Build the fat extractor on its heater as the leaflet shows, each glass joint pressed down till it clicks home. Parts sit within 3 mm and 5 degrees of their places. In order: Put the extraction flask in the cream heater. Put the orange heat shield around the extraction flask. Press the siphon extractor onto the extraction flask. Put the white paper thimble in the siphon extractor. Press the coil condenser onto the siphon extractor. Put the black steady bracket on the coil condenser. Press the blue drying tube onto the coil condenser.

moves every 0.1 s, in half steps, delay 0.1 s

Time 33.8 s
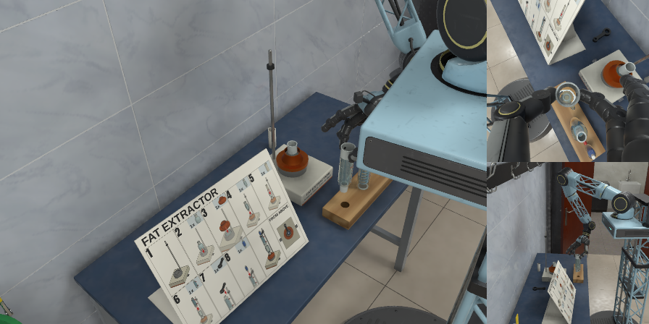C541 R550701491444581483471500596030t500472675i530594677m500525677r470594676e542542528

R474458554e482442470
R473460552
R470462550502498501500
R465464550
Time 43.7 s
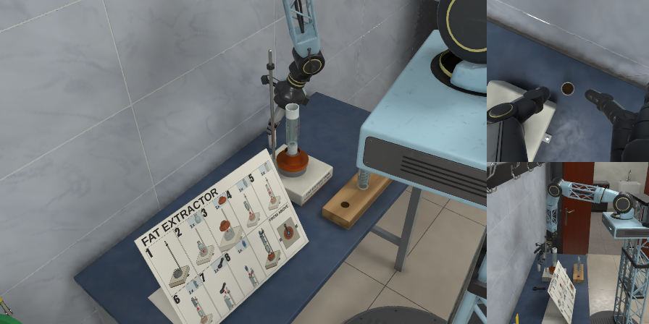C541 R503732566462592514534500594059t500458675i530624657m500540678r470623659e515560518

R492542503
R494532504502502501500m500496500
R497518501t500504500m500496500
Rt500504500m500496500
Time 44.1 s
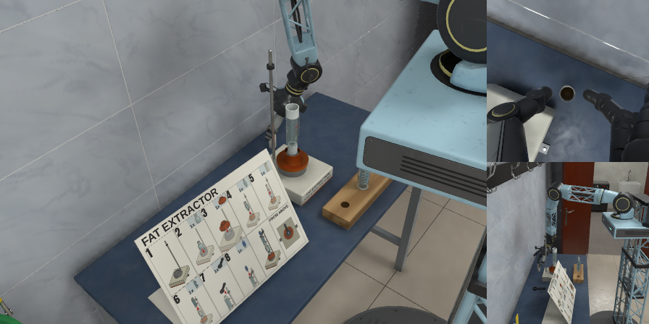C541 R501740566462591514535500594051t500462676i530624657m500536678r470622660e514567518

Rt500504500m500496500
Rt500504500m500496500
Rt500504500m500496500
Rt500504500m500496500
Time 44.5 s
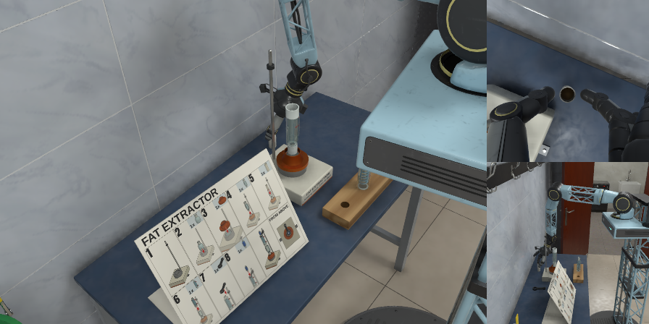C541 R501740566462591514535500594042t500466676i530624657m500531678r470622660e514568518

Rt500504500m500496500
Rt500504500m500496500
Rt500504500m500496500
Rt500504500m500496500
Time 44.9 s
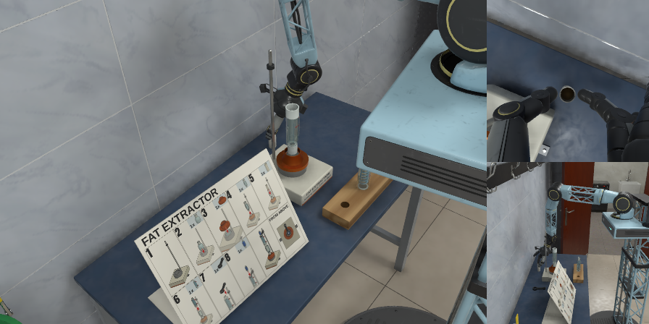C541 R501740566462591515535500594033t500471675i530624657m500527678r470622660e514568518

Rt500504500m500496500
Rt500504500m500496500
Rt500504500m500496500
R501498498t500501500m500500501
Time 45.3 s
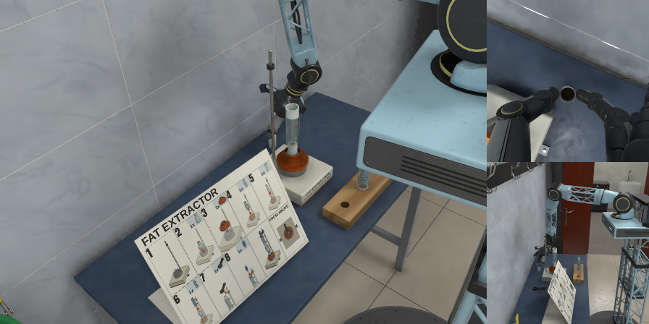C541 R501740566462591515535500594025t500475676i530624657m500523678r470622660e514568518

R501490498t500502499i500499501m500496498r500502498
R500478500t500505498i500493506m500490496r500498501
R499468502t500508497m500485494r500494505
R499462502i500492506m500487496r500492506
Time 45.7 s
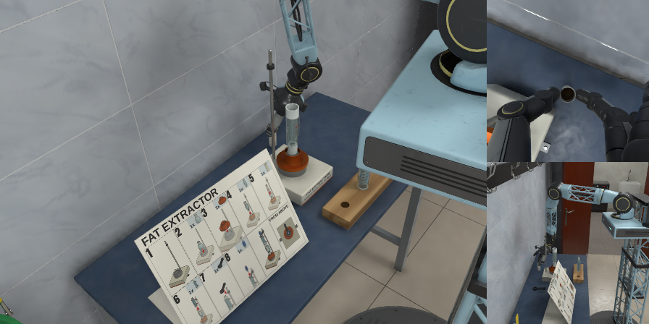C541 R501737566462591515535500594022t500476675i530621660m500521677r470619662e514566518

R501464498t500508497i500492506r500494505
R501470498i500492506r500496503
R500484500i500492505r500498501
Rt500508498i500492505r500498501
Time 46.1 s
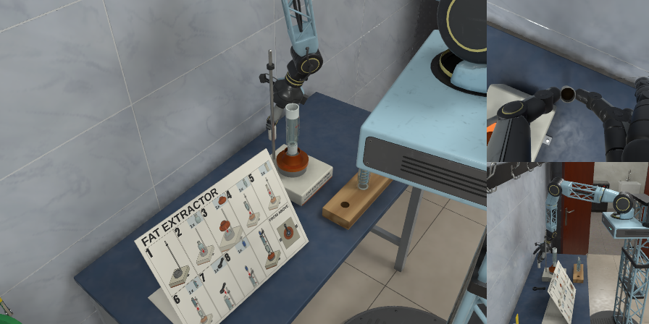C541 R501730566462591515535500594021t500476675i530613666m500521677r470610669e514559517

Ri500492505
Ri500492505r500496502
R501496498i500492504r500495503
R504482497
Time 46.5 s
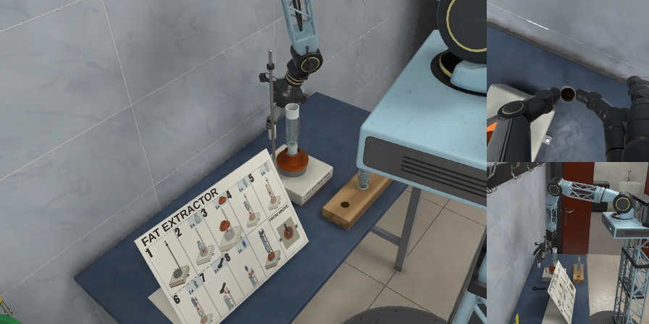C541 R501730566462591514535500594021t500476675i530602673m500521677r470606671e514559517

R512466495500502500500r500495503
R526450489500506500500i500496501
R538438483500510500500
R544428480500512500500
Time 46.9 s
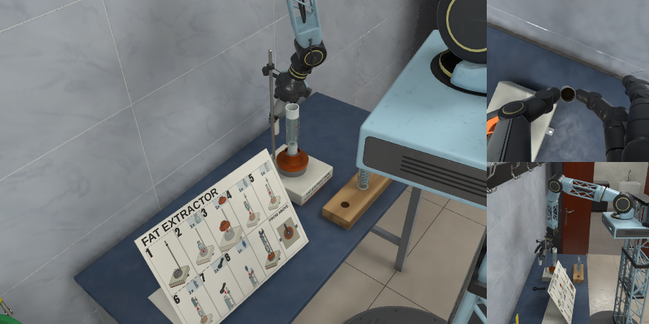C541 R505722565462591516538500593021t500476675i530596676m500521677r470601674e515552516

R547422475501514498500
R544422471501514498500
R538426470500514500500
R533432472500514500500
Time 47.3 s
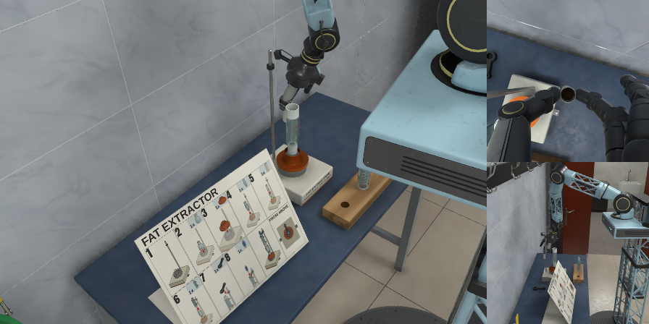C541 R514706559465591521547498588021t500476675i530594676m500521677r470601674e516536512

R529436470498514499500
R525440470498514499500
R521442468500514500500
R516444468501512498500
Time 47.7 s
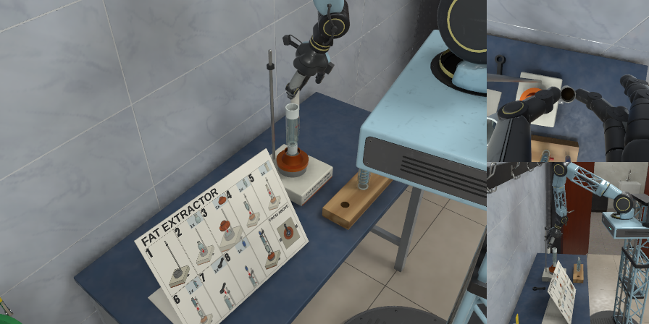C541 R520692554467591524556498583021t500476675i530594676m500521677r470601674e518522506

R513446466501512498500
R509450464500512500500
R506452462500510500500
R501454462498510499500
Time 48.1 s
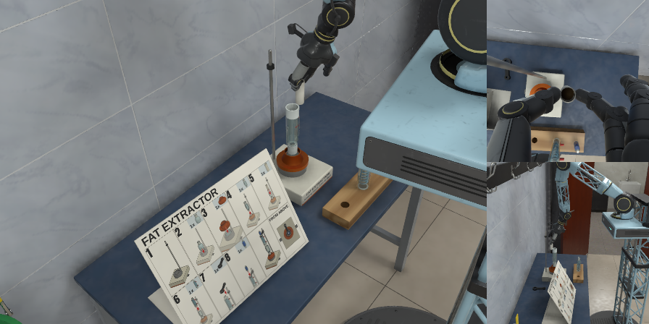C541 R523681546470591528563497577021t500476675i530594676m500521677r470601674e517511498

R496456460498510499500
R492460460500510500500
R490464459501508498500
R485468459501508498500
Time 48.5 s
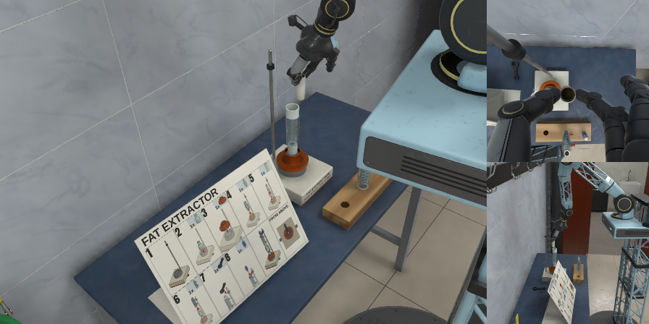C541 R522672538472591530569497572021t500476675i530594676m500521677r470601674e517501489

R482470457500508500500
R476470454500508500500e494466450
R475474453500508500500e493468449
R475482460500506500500
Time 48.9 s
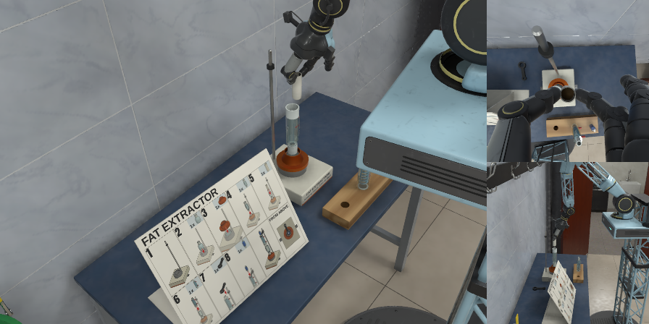C541 R519666530474591532573497569021t500476675i530594676m500521677r470601674e515494478

R480492469498504499500
R487508482
R495520493
R498518499
